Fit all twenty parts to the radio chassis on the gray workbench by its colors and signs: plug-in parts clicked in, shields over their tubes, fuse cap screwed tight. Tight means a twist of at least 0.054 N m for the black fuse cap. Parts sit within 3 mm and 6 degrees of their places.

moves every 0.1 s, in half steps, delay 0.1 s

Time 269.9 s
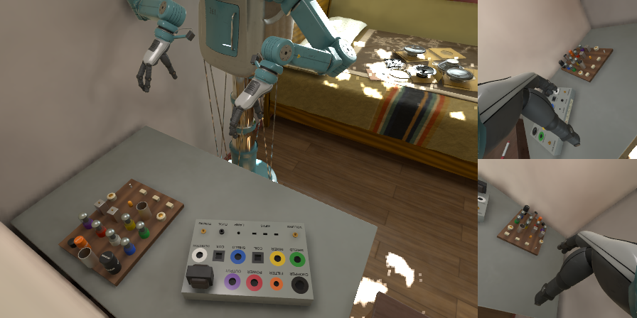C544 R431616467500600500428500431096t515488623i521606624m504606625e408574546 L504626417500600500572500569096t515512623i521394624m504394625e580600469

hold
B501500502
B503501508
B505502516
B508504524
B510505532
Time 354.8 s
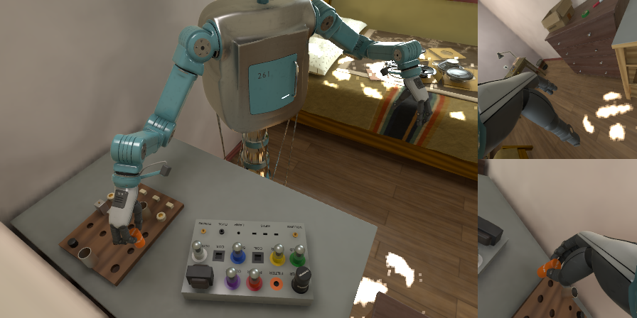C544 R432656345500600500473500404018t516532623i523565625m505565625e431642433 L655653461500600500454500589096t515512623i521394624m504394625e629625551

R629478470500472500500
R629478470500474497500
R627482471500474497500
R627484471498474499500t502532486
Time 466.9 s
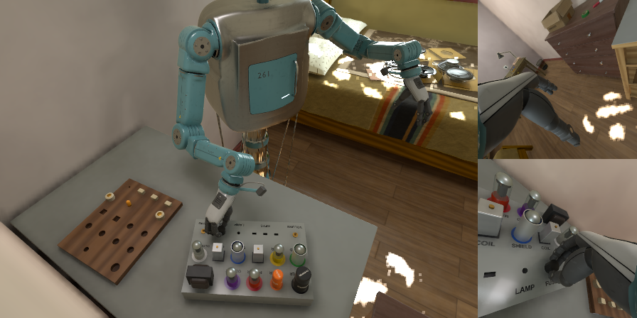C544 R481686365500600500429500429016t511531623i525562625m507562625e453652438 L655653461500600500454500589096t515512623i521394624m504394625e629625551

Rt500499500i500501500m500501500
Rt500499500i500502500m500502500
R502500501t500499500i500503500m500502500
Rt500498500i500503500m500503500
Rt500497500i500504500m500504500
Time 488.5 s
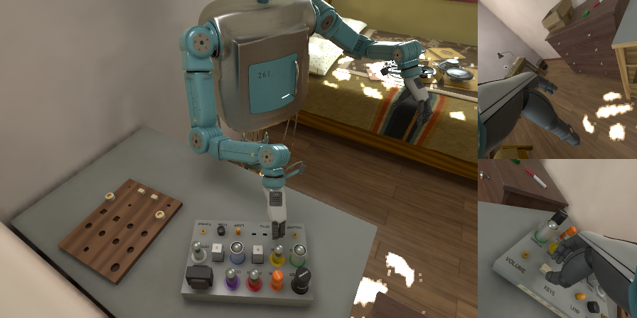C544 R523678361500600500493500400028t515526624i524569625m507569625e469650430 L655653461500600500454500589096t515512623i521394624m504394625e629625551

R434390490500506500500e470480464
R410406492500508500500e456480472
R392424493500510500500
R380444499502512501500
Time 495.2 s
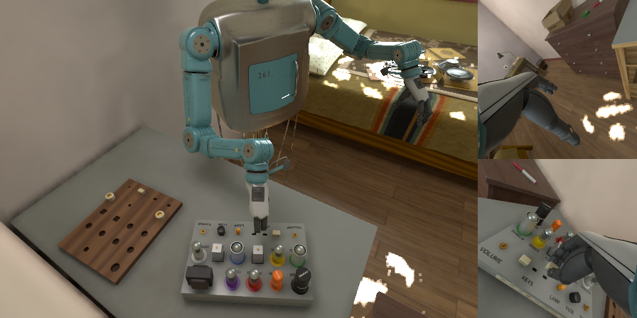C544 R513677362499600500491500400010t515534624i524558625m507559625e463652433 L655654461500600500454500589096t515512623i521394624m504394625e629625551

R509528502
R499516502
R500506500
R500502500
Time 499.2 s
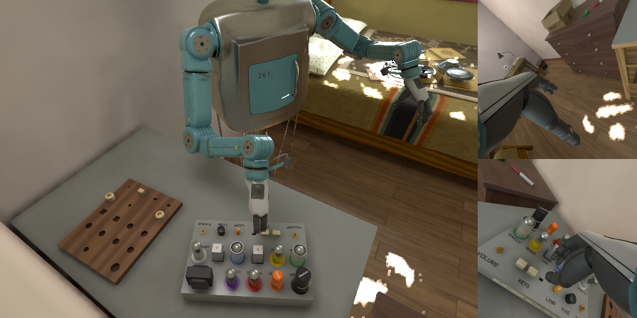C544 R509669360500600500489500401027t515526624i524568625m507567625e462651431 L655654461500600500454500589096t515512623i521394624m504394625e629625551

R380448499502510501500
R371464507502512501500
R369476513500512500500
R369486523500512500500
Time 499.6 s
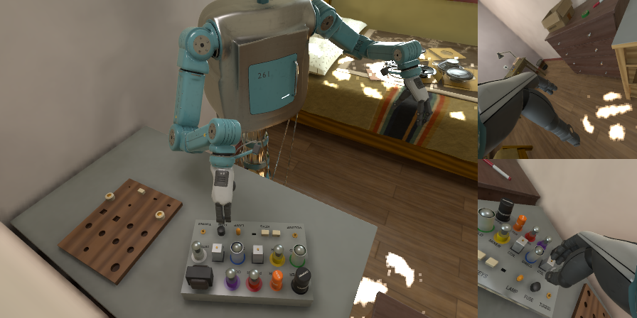C544 R484657360500600500482500402026t515526624i524568625m507567625e449648431 L655653461500600500454500589096t515512623i521394624m504394625e629625551

R370494532500514500500
R373502541502514501500
R377506549502514501500
R381510560502514501500
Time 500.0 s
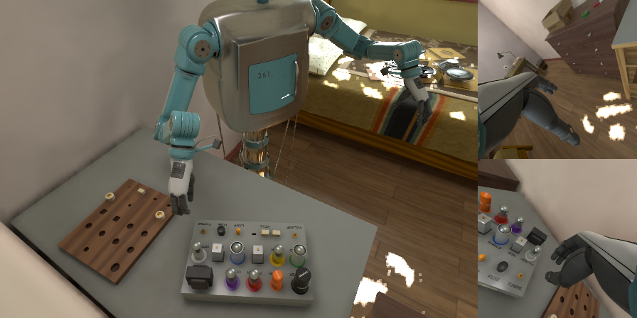C544 R457655367501600500473500404026t515526624i524568625m507567625e434648443 L655653461500600500454500589096t515512623i521394624m504394625e629625551

R385516568499512502500
R392520576499512502500
R397526582502514501500
R406532587502514501500
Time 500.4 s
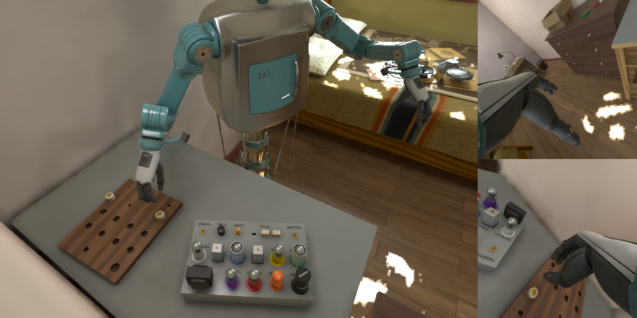C544 R433658381501600500465500406026t515526624i524568625m507567625e427648464 L655653461500600500454500589096t515512623i521394624m504394625e629625551

R412542592502512501500
R421554593502510501500e509468627
R431566591500510500500e492440630
R442580579500508500500e506448605
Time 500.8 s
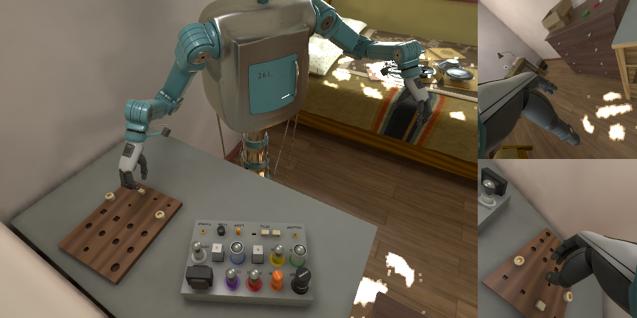C544 R414667400501600500457501410026t515526624i524568625m507567625e428644489 L655653461500600500454500589096t515512623i521394624m504394625e629625551

R458596561500506500500e531478569
R476590537500504500500
R491564518
R499536504
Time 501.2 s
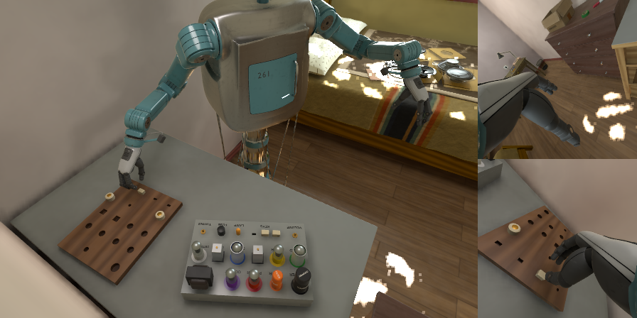C544 R405685413501600500453501412026t515526624i524568625m507567625e432638505 L655654461500600500454500589096t515512623i521394624m504394625e629625551

R500518500
hold
hold
hold
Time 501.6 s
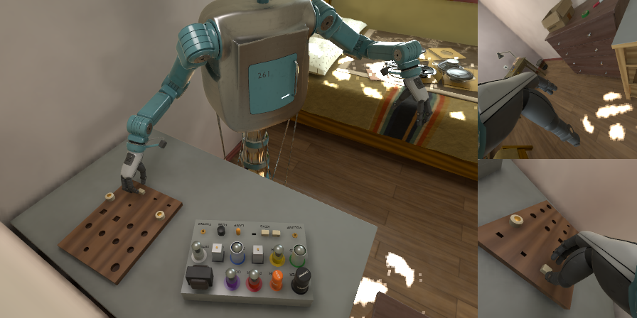C544 R404690414501600500452501412026t515526624i524568625m507567625e434639505 L655653461500600500454500589096t515512623i521394624m504394625e629625551

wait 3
R500516500499502502500
R501530498500502503500
R503530500
R502518501
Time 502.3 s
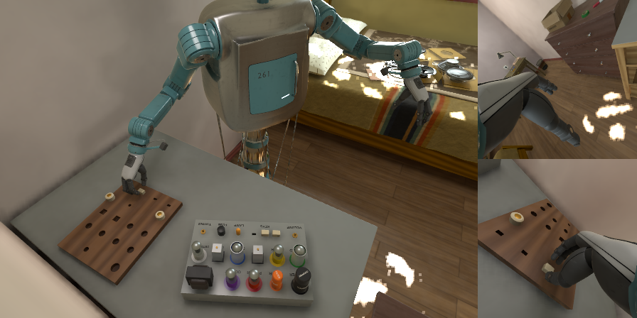C544 R404693414500600500452500412026t515526624i524568625m507567625e435640505 L655653461500600500454500589096t515512623i521394624m504394625e629625551

R499510502
hold
hold
hold
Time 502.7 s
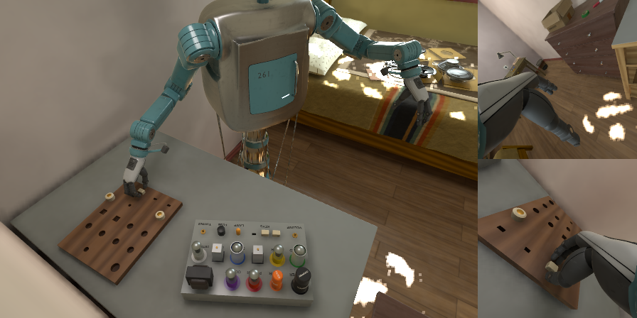C544 R404695414500600500452500412026t515526624i524568625m507567625e436641504 L655653461500600500454500589096t515512623i521394624m504394625e629625551

Rt500504500i500495500m499495500
hold
Rt500504500i500495500m500495500
Rt500504500i500495500m500495500
Ri500495500m500495500
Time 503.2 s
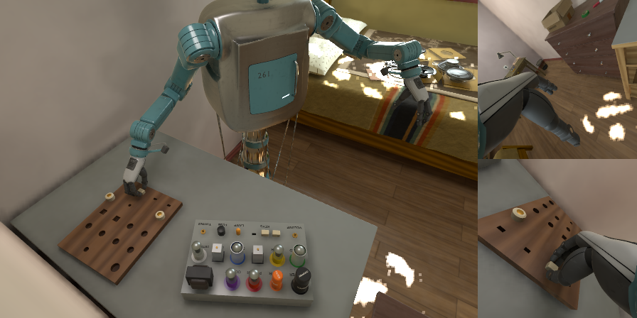C544 R404695414500600500452500412017t515530624i524562625m506562625e436641504 L655653461500600500454500589096t515512623i521394624m504394625e629625551

Rt500503500i500495500m500495500
Rt500505499i499497499m500497499
Rt502520493i498491496m499491495
Rt504533485i497485493m499485491
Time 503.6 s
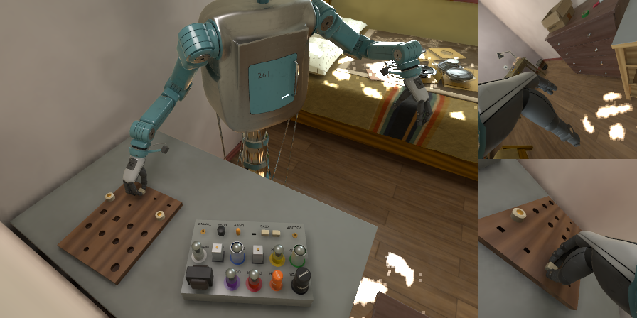C544 R404695414500600500452500412013t515531624i524559625m506559626e436641504 L655653461500600500454500589096t515512623i521394624m504394625e629625551

Rt504535483i497484493m499484491
R503488500t504535483i497482493m499483491
R501464498
R512446481500498500500
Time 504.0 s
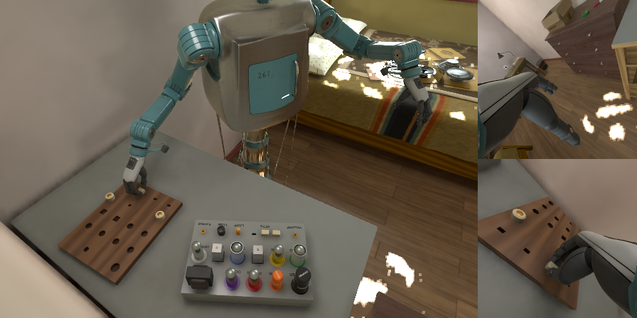C544 R405694414500600500452500412010t516534624i523558625m509558625e436641504 L655653461500600500454500589096t515512623i521394624m504394625e629625551

R530438450500494500500t503534484i497484493e459496468
R553444420501490498500t503532485i498485493m496485492e446504439
R570458402501488498500t503530487i498486494m496486493e457518412
R582470396500488500500t503528488i498487495e480532397
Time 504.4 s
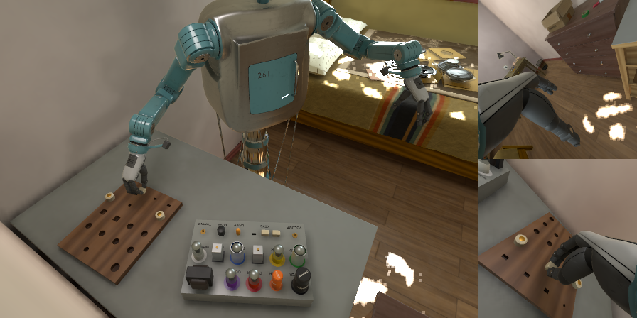C544 R412682402500600501456501410010t516533624i524558625m510558625e429640498 L655653461500600500454500589096t515512623i521394624m504394625e629625551

R590478398498488499500i497488495m496486493e495534391
R598484404498486499500t503527488m497487493
R605486412500484500500t503527489
R611486421500484500500
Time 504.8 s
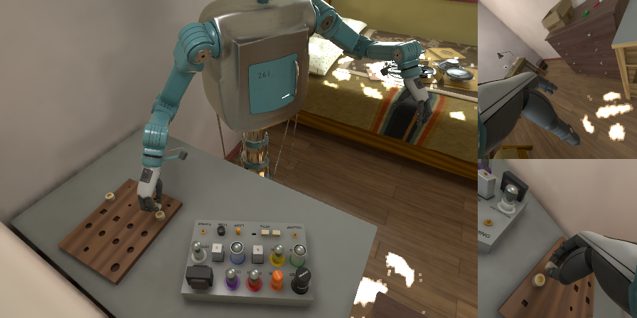C544 R432678381500600500465500406010t516533624i524558625m507558625e427647476 L655654461500600500454500589096t515512623i521394624m504394625e629625551

R618484431498486499500t503529487i497486494m499486493
R623486441498486499500
R628486451500486500500
R630488461500484500500t504530486
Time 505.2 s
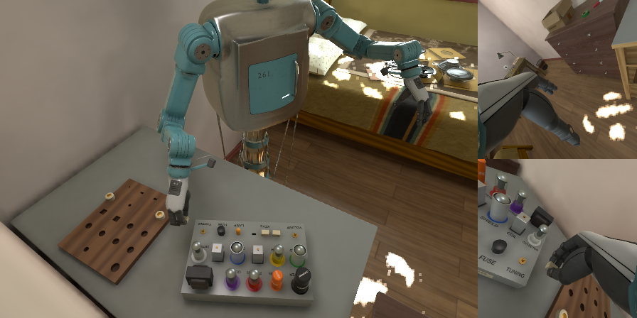C544 R457675367500600500475500403010t516533624i523558625m507558625e434651455 L655653461500600500454500589096t515512623i521394624m504394625e629625551

R635486472498484499500
R636490483500486497500
R637498492501486498500i497485494m498485492
R628512497500488500500
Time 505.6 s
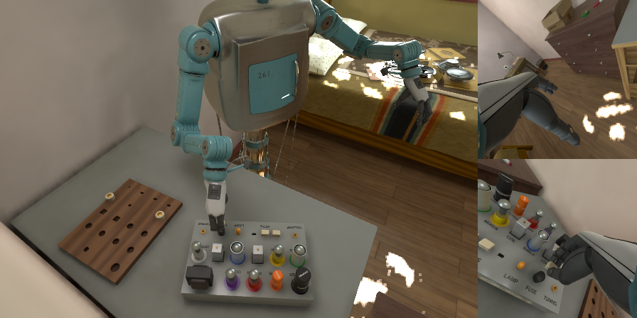C544 R485672362500600500485500401010t516534624i523559625m507558625e449653442 L655653461500600500454500589096t515512623i521394624m504394625e629625551

R613528503498490499500t503530486i498484494
R584538506498492499500t503531486i498483493
R542540504t503532485m500484492
R512532501t503531485
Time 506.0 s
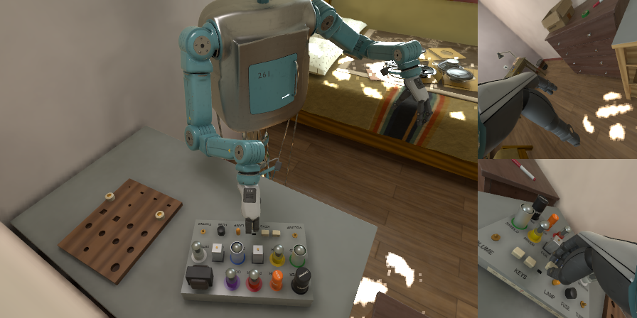C544 R507678362499600500492500400010t516534624i524559625m506558625e463654439 L655654461500600500454500589096t515512623i521394624m504394625e629625551

R502520501
Rt503530486i498484493m497484492
hold
Rt503529487i497485494m497485492
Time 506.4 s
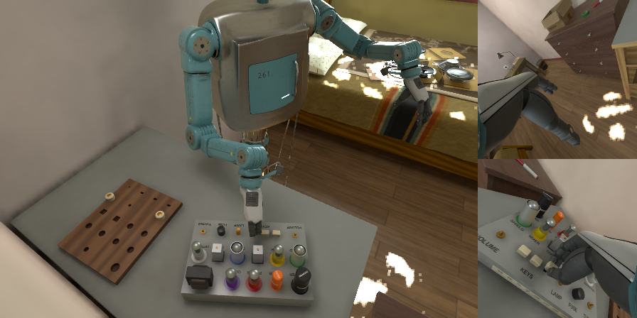C544 R507682362499600500492500400010t516534624i525558625m507558625e464655440 L655653461500600500454500589096t515512623i521394624m504394625e629625551

hold
hold
hold
R497506500
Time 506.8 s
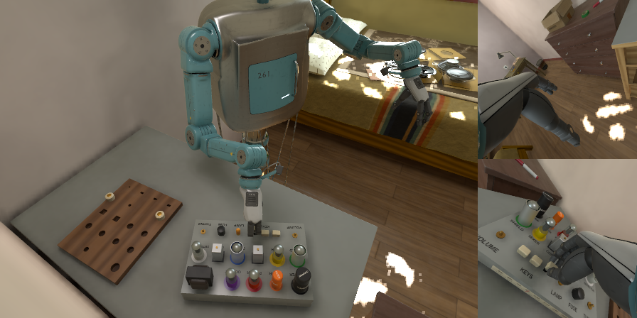C544 R507682362500600500492500400010t516534624i524559625m505558625e464655440 L655654461500600500454500589096t515512623i521394624m504394625e629625551

R497510500501498498500
R497512500t503530486i497484493
R500512500
R500508500
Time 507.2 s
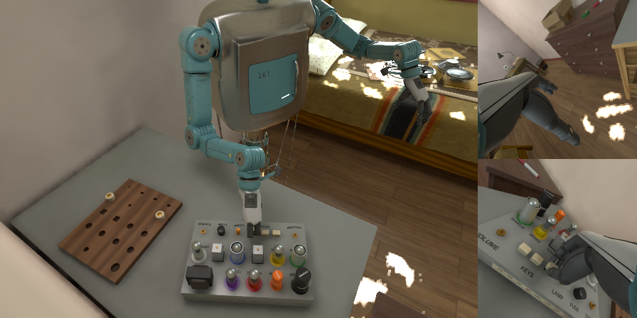C544 R507684362500600500493500400010t515534623i523559625m505558625e463655441 L655653461500600500454500589096t515512623i521394624m504394625e629625551

hold
Rt503531486i498483493m501484492
hold
hold
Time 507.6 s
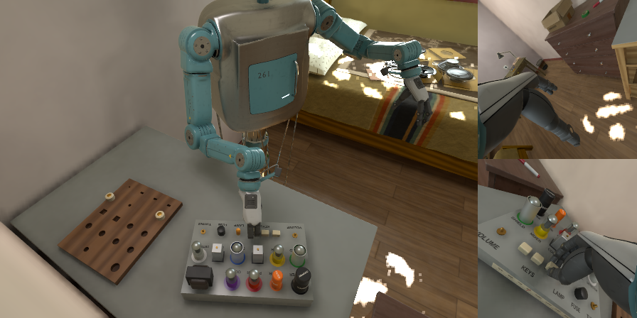C544 R507684362500600500493500400010t515534623i523559625m508558625e463655441 L655653461500600500454500589096t515512623i521394624m504394625e629625551

R500506500
R500512500t503530487i498485494
R500524503t503529487i498486494m495485492e492500504
R499534504t503528488i498487495
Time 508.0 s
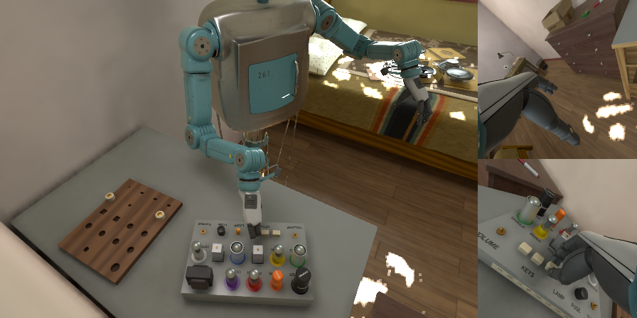C544 R507685362501600499493499400009t515534624i525558625m509558625e462655441 L655653462500600500454500589096t515512623i521394624m504394625e629625551

R498544506t503527489i497487495m496486494
R496552509t504529487i496486494m499485493
R498542506t504531485i496484493m500484492
Rt503519491m500491496
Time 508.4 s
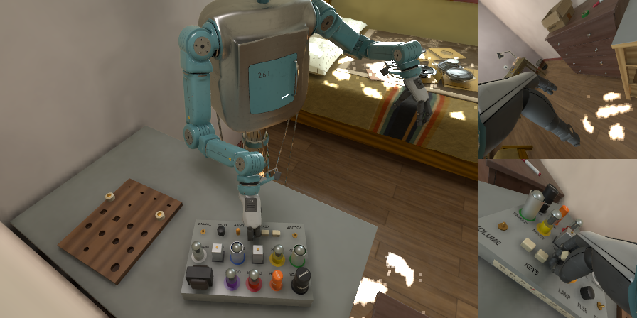C544 R507689362501600499493499400000t515546619i523551622m506550622e461655442 L655654461500600500454500589096t515512623i521394624m504394625e629625551

R497522508t503517492i498491497m499492496
Rt503516493m499493497
Rt502514494i498491498m499494497
Rt502511495i499492498m500496498
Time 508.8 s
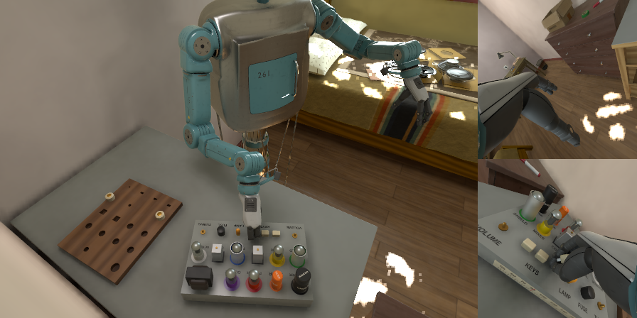C544 R507689362501600498493498400000t515547620i522552623m506549622e461655442 L655654462500600500454500589096t515512623i521394624m504394625e629625551

R498520506t502509496i499494498m500497498
R500512503t501501500i500501500m500503501
R502506501t500489503i501509501m500511502
R502504501t499483504i501512502m500514503
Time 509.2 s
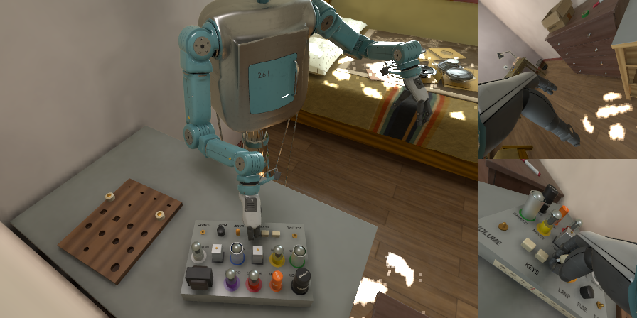C544 R507688362501600499493499400000t516545621i523553623m506552623e462655442 L655654462500600500454500589096t515512623i521394624m504394625e629625551

R500500500t500485503i501513502
Rt500487503i501511502m500508502
R500496500t500491502i500507501m500506501
R500482500t500493501
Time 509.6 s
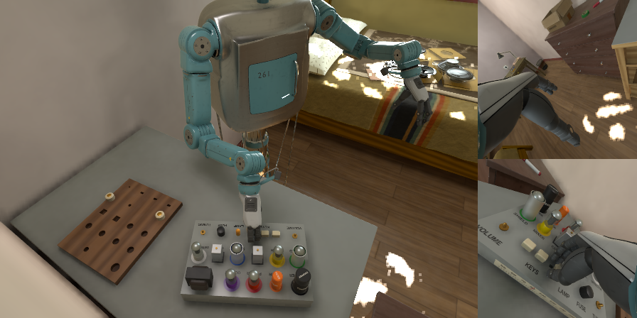C544 R507688362500600500493500400020t515531624i524566625m506564625e462655442 L655653461500600500454500589096t515512623i521394624m504394625e629625551

R500470500t500496500i500499500m500501500
R500468500t500501500i500497500m500498500
R500476500t500503500
Ri500498500
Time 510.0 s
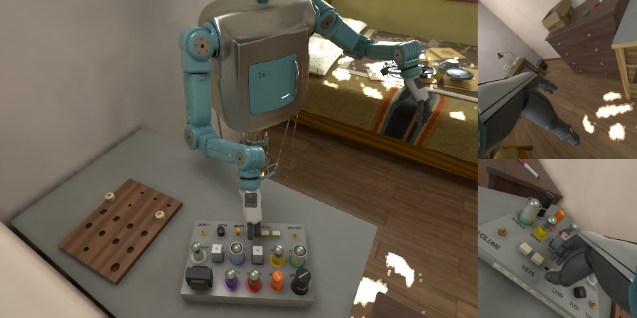C544 R507682362500600500493500400024t515527625i524566626m506566626e462654440 L655653461500600500454500589096t515512623i521394624m504394625e629625551

hold
hold
R500500497t500503500i500497500m500497500
R499500494t500506500i500494500m500494500
Rt500506500i500494500
